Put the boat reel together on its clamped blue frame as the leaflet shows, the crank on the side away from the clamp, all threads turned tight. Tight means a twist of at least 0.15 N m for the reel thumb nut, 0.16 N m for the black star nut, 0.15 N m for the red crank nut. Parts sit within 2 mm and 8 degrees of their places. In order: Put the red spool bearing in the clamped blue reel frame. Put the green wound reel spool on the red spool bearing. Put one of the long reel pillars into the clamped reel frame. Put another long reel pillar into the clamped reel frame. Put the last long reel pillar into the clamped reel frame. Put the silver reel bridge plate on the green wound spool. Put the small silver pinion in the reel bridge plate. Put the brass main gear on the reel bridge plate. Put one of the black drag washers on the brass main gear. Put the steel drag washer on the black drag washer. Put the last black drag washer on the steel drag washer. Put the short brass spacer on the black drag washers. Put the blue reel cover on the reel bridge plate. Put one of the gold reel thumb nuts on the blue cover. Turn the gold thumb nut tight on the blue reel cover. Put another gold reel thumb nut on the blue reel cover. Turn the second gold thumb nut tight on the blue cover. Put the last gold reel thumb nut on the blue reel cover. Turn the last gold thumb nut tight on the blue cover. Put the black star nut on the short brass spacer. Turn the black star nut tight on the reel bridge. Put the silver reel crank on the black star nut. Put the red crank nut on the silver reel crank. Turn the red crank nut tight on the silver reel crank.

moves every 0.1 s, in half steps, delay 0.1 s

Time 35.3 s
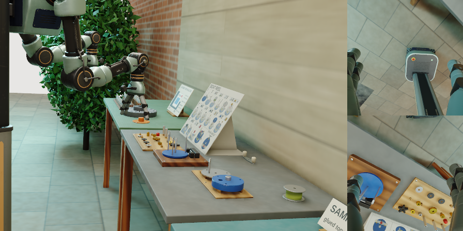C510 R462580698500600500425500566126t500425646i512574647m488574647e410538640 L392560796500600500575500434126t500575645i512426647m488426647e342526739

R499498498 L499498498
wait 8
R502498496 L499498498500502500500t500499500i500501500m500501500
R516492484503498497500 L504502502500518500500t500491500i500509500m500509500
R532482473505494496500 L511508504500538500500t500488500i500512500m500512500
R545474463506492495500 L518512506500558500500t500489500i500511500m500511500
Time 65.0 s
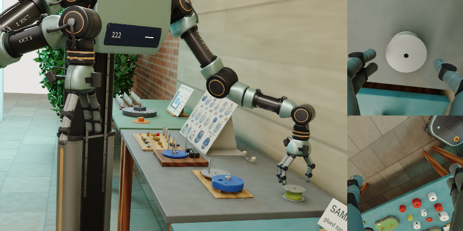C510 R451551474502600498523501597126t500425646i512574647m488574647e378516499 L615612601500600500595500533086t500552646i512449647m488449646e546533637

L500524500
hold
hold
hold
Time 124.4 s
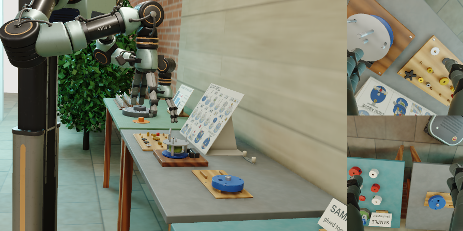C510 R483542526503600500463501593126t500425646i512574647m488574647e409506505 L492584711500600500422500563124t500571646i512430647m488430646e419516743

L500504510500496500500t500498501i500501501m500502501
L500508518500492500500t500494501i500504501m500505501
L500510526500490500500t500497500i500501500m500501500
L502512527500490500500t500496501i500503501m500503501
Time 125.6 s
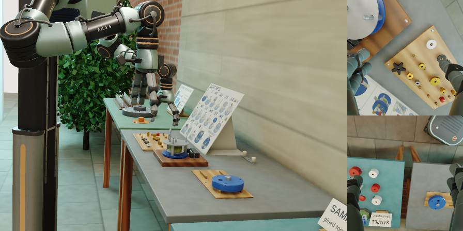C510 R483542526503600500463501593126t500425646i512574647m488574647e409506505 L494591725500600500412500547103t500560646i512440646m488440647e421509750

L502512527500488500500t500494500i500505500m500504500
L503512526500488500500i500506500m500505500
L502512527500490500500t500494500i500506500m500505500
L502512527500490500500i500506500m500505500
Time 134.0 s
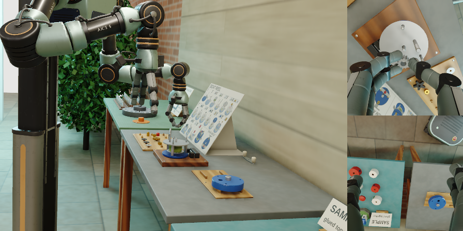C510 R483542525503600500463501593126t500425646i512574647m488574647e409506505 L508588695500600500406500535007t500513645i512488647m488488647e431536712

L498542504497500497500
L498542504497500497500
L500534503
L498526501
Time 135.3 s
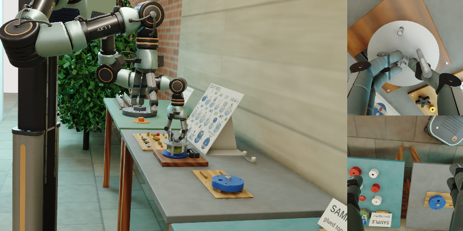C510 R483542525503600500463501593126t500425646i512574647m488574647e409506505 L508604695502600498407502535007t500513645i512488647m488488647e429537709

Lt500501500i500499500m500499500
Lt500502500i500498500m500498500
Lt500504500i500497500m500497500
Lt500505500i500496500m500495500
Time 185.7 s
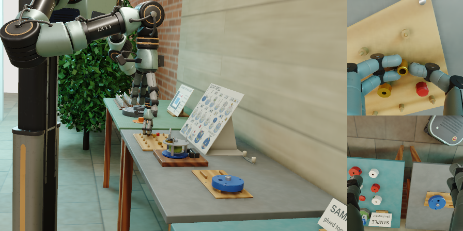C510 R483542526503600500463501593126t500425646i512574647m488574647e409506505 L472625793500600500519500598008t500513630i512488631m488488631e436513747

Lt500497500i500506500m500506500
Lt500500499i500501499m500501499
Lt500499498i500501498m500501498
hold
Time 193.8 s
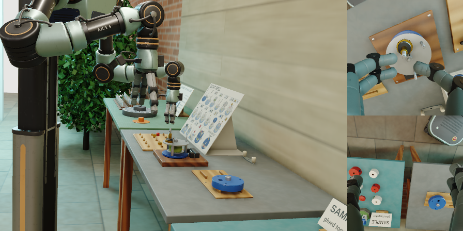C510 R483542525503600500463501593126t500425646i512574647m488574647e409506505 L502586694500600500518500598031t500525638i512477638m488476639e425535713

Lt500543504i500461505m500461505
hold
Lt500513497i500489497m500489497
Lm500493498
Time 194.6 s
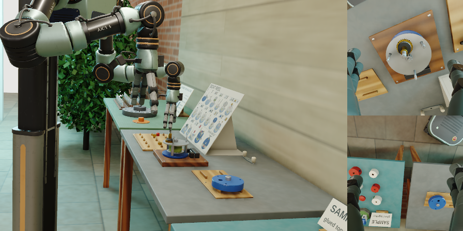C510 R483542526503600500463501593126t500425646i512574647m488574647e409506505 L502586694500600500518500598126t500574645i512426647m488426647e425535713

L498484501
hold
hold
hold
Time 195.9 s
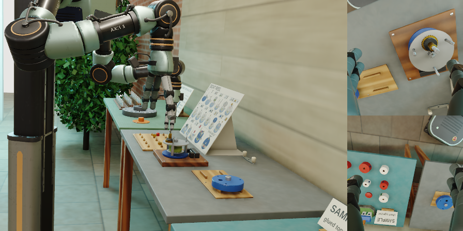C510 R495542507503600500458501591126t500425646i512574647m488574647e422506481 L503584676500600500512500599126t500574645i512428647m488428647e425535691

B524434526
B524434526
B523434526
B522439525
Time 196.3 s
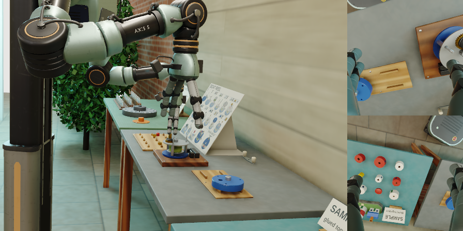C510 R510542486503600500451501587126t500425646i512574647m488574647e439506455 L505584655500600500505500600126t500574645i512428647m488428647e427535665

B520444522
B518449520
B515458517
B512467514
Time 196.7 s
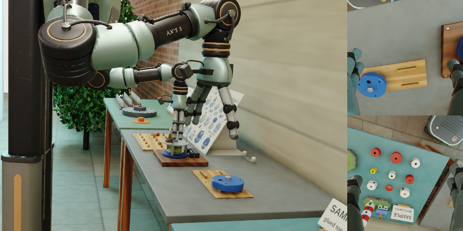C510 R525542468502600501445501584126t500425646i512574647m488574647e455506433 L508584636500600500498500600126t500574645i512428647m488428647e429535641

B508475510
B504486505
hold
hold
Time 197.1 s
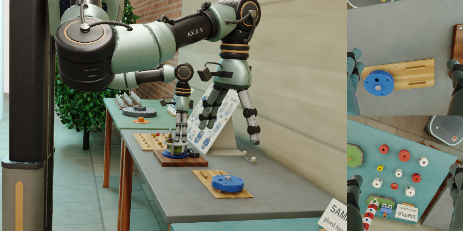C510 R532542460502600501443501582126t500425646i512574647m488574647e463506423 L510584628500600500495500600126t500574645i512428647m488428647e431535631

hold
hold
hold
hold
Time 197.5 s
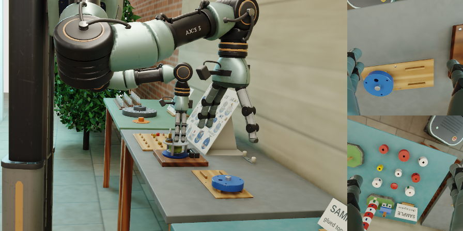C510 R531541462503600500443501582126t500425646i512574647m488574647e463506423 L510584629500600500495500600126t500574645i512428647m488428647e431535631

hold
hold
hold
L516506494
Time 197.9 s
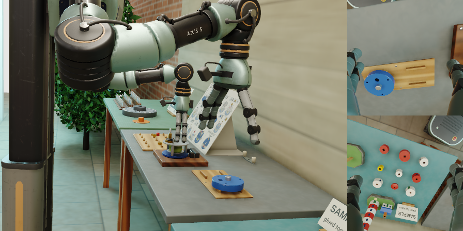C510 R531542461503600501443501582126t500425646i512574647m488574647e463506423 L510584629500600500495500600126t500574645i512428647m488428647e431535631

L539512484
L564520468
L581524459
L590528455
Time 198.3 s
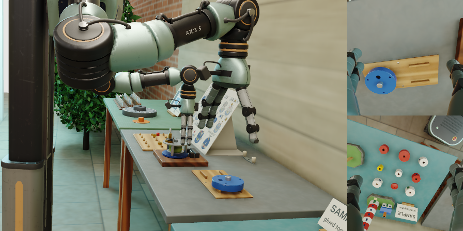C510 R531542461503600500443501582126t500425646i512574647m488574647e463506423 L517586626500600499495501600126t500574645i512428647m488428647e439538623

L591528456
L588528459
L588528459
L588528459
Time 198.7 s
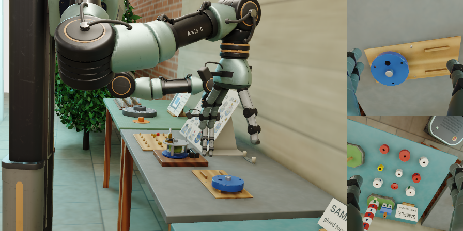C510 R532542461503600500443501582126t500425646i512574647m488574647e463506423 L537593616499600500495500600126t500574645i512428647m488428647e458538610

L582526461
L565520469
L545514479
L521506491
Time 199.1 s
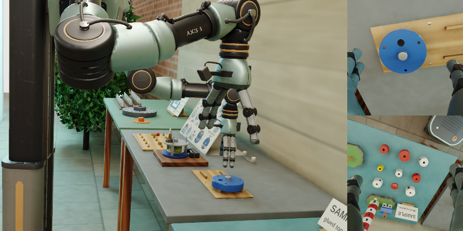C510 R532542461503600500443501582126t500425646i512574647m488574647e463506423 L554599608499600500495500600126t500574645i512428647m488428647e475532604

hold
L497498503
hold
L498502501
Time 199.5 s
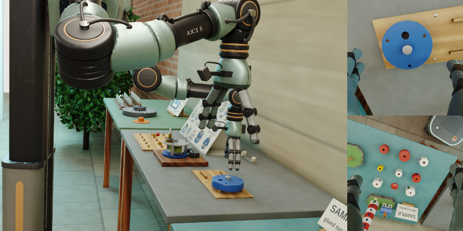C510 R531542461503600500443501582126t500425646i512574647m488574647e463506423 L557599607500600500495500600126t500574645i512428647m488428647e478530603

L498522504
L498546507
L498562507
L498566504
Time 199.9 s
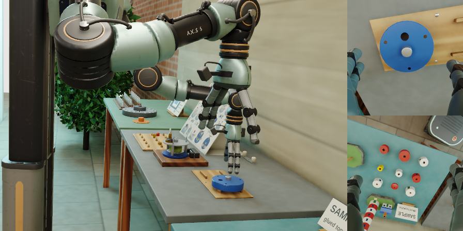C510 R531542461503600500443501582126t500425646i512574647m488574647e463506423 L557604607499600500495500600126t500574645i512428647m488428647e479530604

L497560503
L496550501
L497528500
L498508501
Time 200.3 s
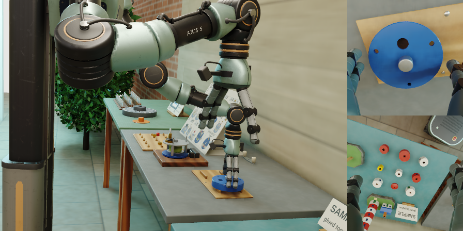C510 R531542461503600500443501582126t500425646i512574647m488574647e463506423 L557617608499600500495500600126t500574645i512428647m488428647e484527605

hold
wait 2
Lt500496500i500504500m500504500
Lt500488500i500512500m500512500
Lt500488500i500512500m500512500
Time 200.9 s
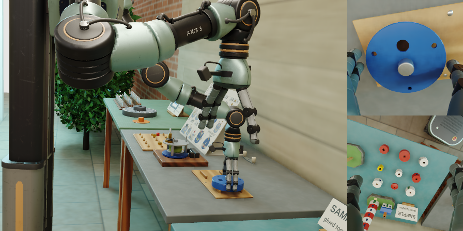C510 R531542461503600500443501582126t500425646i512574647m488574647e463506423 L557618608500600500495500600126t500573645i512429647m488429647e484527605

Lt500490500i500511500m500511500
Lt500501501i500499500m500499500
Lt500497502i500503501m500503501
Lt500491503i500507502m500506502
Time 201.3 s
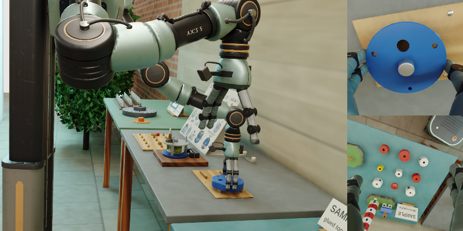C510 R531542461503600500443501582126t500425646i512574647m488574647e463506423 L557618608500600500495500600112t500566645i512437646m488437646e484527605

Lt500487503i500511502m500510502
hold
Lt500485502i500512501m500511501
hold
Lm500511501
hold
L497496503
L494486508
L488474520
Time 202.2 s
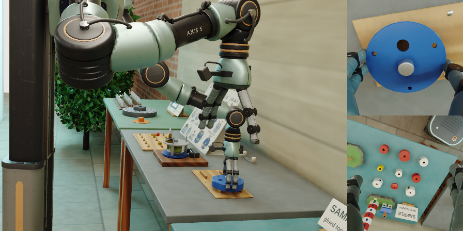C510 R531542461503600500443501582126t500425646i512574647m488574647e463506423 L557618608500600500495500600109t500564646i512439647m488439647e484527605

L476466546
L462462573
L453460591
L451458598
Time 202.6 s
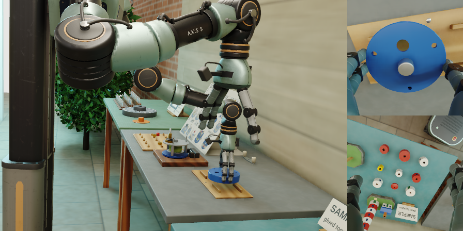C510 R532542461503600501443501582126t500425646i512574647m488574647e463506423 L552612616500600500495500600109t500564646i512439647m488439647e476531609

L449458599
L451458598
L449458599
L449456599
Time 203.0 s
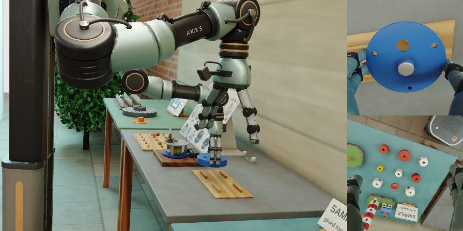C510 R531542461503600500443501582126t500425646i512574647m488574647e463506423 L542604636500600500495500600109t500564646i512439647m488439647e464534624

L448458597500498500500
L450458596
L450458596
L449456599
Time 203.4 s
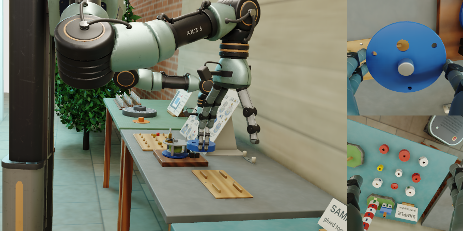C510 R531542461503600500443501582126t500425646i512574647m488574647e463506423 L532596656500600500494500600109t500564646i512439647m488439647e454530641

L451458598
L450460596
L450464596
L450470593
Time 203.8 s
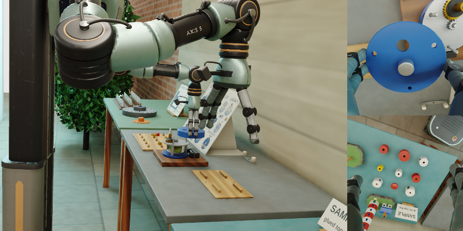C510 R531542461503600500443501582126t500425646i512574647m488574647e463506423 L522587676500600500494500600109t500564646i512439647m488439647e445519659

L460484574
L471494553
L483498527
hold
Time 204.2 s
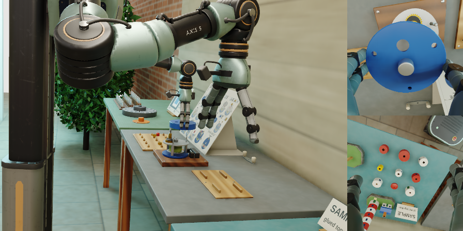C510 R531542461503600500443501582126t500425646i512574647m488574647e463506423 L514584692500600499494501600109t500564646i512439647m488439647e440508669

Lt500487502i500512502m500512502
hold
hold
L497498500
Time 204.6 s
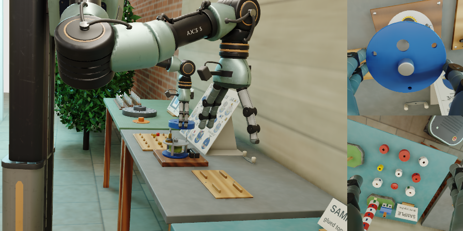C510 R531542461503600500443501582126t500425646i512574647m488574647e463506423 L514584693500600500494500600109t500565646i512439647m488439647e439508670

hold
L496498498
hold
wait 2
L482502507
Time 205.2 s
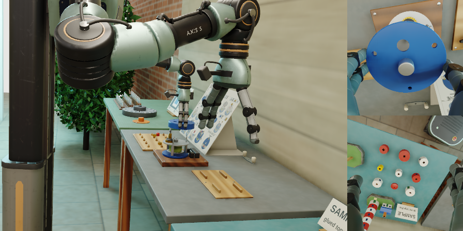C510 R531542461503600500443501582126t500425646i512574647m488574647e463506423 L513584693500600500494500600109t500565646i512439647m488439647e439508670

L467508514
L470520511
L487530503
L497534500
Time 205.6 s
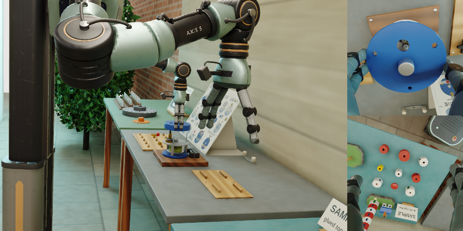C510 R531542461503600500443501582126t500425646i512574647m488574647e463506423 L509587695500600500494500600109t500565646i512439647m488439647e436506671

L500534497
L499532498
L499532498
L497528500
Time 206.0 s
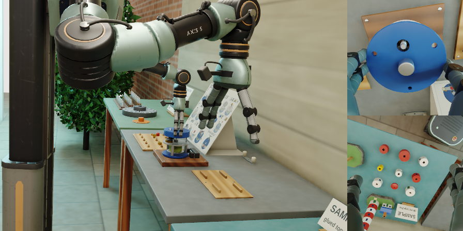C510 R532542461503600500443501582126t500425646i512574647m488574647e463506423 L509595695500600499494501600109t500565646i512439647m488439647e438511667

L497522500
L497522500
L497522500
L499516498
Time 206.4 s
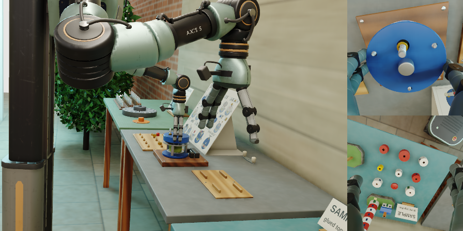C510 R531542461503600500443501582126t500425646i512574647m488574647e463506423 L509601695500600499494500600109t500565646i512439647m488439647e440514664

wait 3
Lt500490501i500509501m500508501
Lt500497501i500503501m500503501
Lt500501500i500499500m500499500
Lt500502500i500498500m500498500
Lt500503500i500497500m500497500
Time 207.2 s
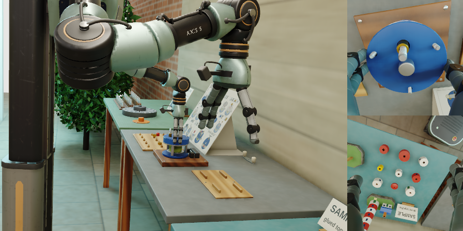C510 R531542461503600500443501582126t500425646i512574647m488574647e463506423 L509602695500600500494500600112t500567646i512438647m488438647e441516663

Lt500503500i500495500m500495500
Lt500505500i500493500m500493500
Lt500503500
Lt500501500
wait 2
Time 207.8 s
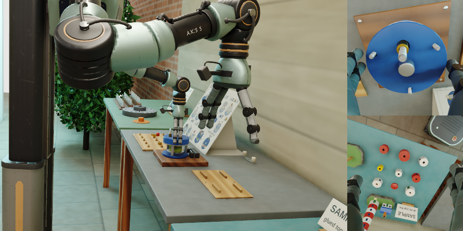C510 R531542461503600500443501582126t500425646i512574647m488574647e463506423 L509602695500600500494500600125t500572645i512430647m488430647e441516663

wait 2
L499478498
L499456498t500495500i500504500m500503500
L498434501t500488500i500512500m500511500
L496426501t500488500m500511500
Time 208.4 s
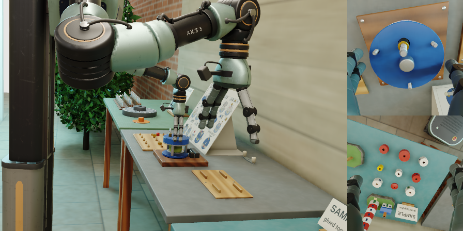C510 R531542461503600500443501582126t500425646i512574647m488574647e463506423 L509598695500600500494500600123t500571646i512431647m488430647e440513665

L497430500t500491500i500511500m500510500
L499450498t500494500i500511500m500510500
L499472498t500496500i500511500m500510500
Lt500495500i500511500m500510500
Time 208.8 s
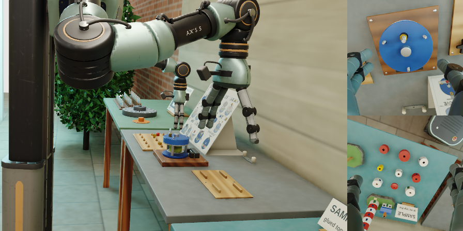C510 R531542461503600500443501582126t500425646i512574647m488574647e463506423 L509585695500600500494500600097t500558646i512445647m488443647e436504672

Lt500493500i500511500m500510500
Lt500492500i500511500m500511500
Lt500492500i500512500m500511500
Lt500492500i500512500m500511500 B500502500
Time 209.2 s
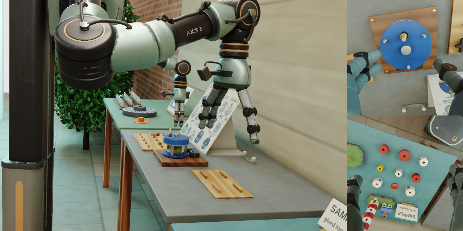C510 R531542461503600500443501582126t500425646i512574647m488574647e463506423 L509584695500600500494500600077t500551646i512458647m488456647e436503673

Lt500492500i500512500m500512500 B498508498
Lt500492500i500512500m500512500 B496519496
Lt500490500i500511500m500513500 B494531493
Lt500488500i500506500m500506500 B492543491
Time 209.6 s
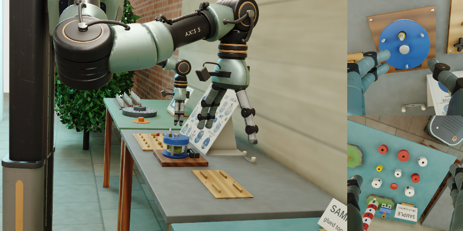C510 R530542462502600501443501582126t500425646i512574647m488574647e462506426 L509583696500600500495500600054t500542646i512471647m488469647e435503676

Lt500488500i500505500m500506500 B490551489
Lt500487500m500504500 B489558488
Lt500498499i500504499m500505499 B488564487
Lt500497499i500501499m500502499 B488567486
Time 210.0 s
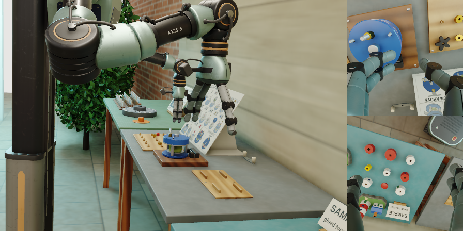C510 R522542481503600500446501584126t500425646i512574647m488574647e453506445 L508584715500600500498500600033t500528646i512479647m488477647e434503696

Lt500497499i500501499m500502499 B488569485
Lt500491498i500504499m500505499 B488566485
Lt500487497i500508498m500508498 B489562487
Lt500501500i500499500m500499500 B489559488
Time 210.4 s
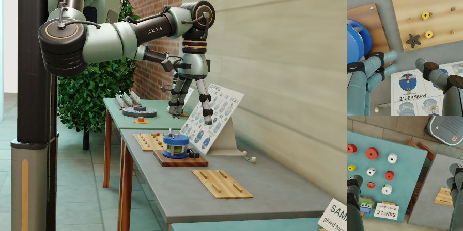C510 R512541504503600500449501586126t500425646i512574647m488574647e442506471 L508584739500600500502500600025t500523645i512481646m488480646e433504722

Lt500502502i500496501 B491550489
Lt500505502 B492542491
B494532493
B496521496
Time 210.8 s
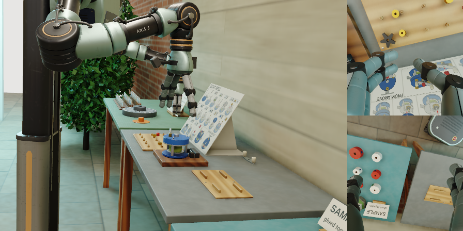C510 R505541524503600500452502588126t500425646i512574647m488574647e434506492 L508584758500600499505501600024t500521645i512481646m488481646e433504743

hold
hold
hold
hold
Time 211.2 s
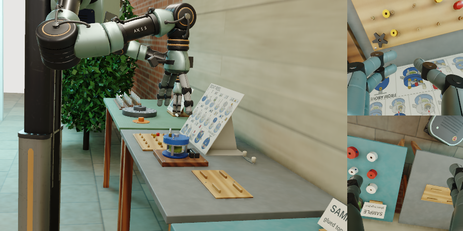C510 R504541528503600500453501588126t500425646i512574647m488574647e432506497 L508584762500600499506501600025t500522645i512480646m488480646e433504749

hold
hold
L489512499500484500500
L482522491500466500500
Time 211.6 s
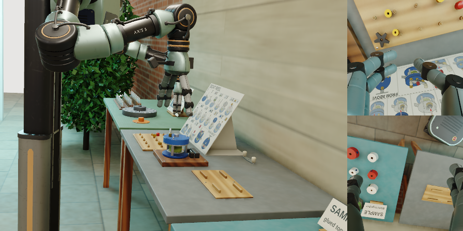C510 R504542527503600500453501588126t500425646i512574647m488574647e432506497 L508584762500600500506500600025t500522645i512480646m488480646e433503748

L475532482500452500500
L472536479500442500500
L467542478500436500500
L468540480500436500500
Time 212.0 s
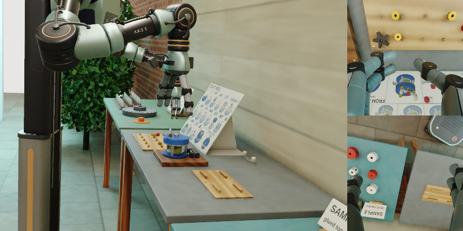C510 R504542527503600500453501588126t500425646i512574647m488574647e432506498 L504590759500600500474500597025t500522645i512480646m488480646e430506747

L466542481500436500500
L469542481502436499500
L469542481500438500500
L468542480500438500500
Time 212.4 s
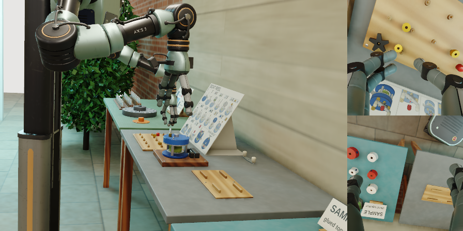C510 R504542527503600500453501588126t500425646i512574647m488574647e432506497 L498599755500600500434500575025t500522645i512480646m488480646e425509744

L468542480500436500500
L469538481502440499500
L472532484500448500500
L480524488500462500500
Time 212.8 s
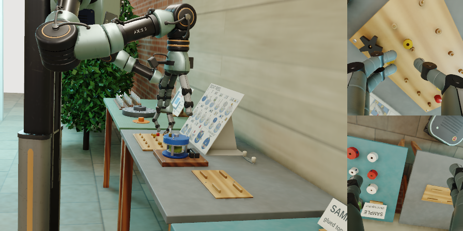C510 R504542527503600500453501588126t500425646i512574647m488574647e432506498 L492608751500600500408500539025t500522645i512480646m488480646e422513740

L489514493500478500500
hold
hold
hold
